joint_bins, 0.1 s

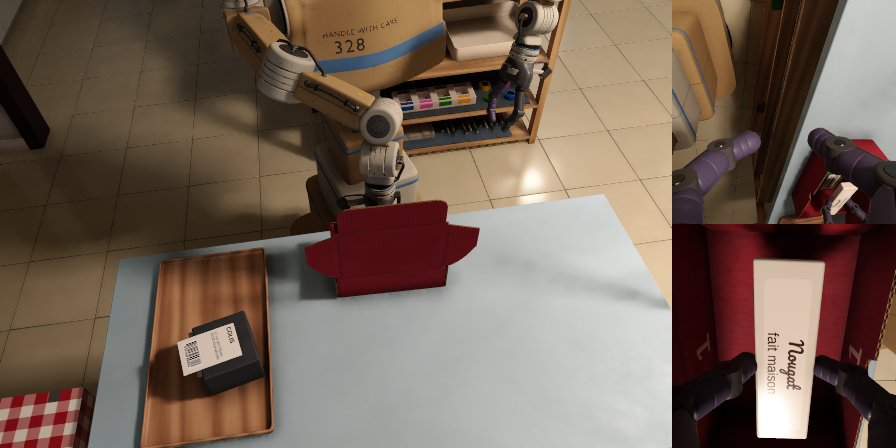R joints 102 3 -119 58 -70 24 -17, 491 -157 93, 0 0 -100, -96 28 0, 37, tips 0 -27 146, 0 27 146. L joints 114 53 -103 133 -63 5 -10, 346 208 177, 19 -34 -92, 98 0 20, 34, tips 0 25 146, 0 -25 147. Torso joints 491. Base. Camera 1200 -458 1054, -62 18 -76, 35 93 -7

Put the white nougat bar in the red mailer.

122 127 126 125 132 125 128 46 128 128 128 128 128 128 128 128 128 128 128 128 128 68 128 128 128 128 128 128 128 128 128 128
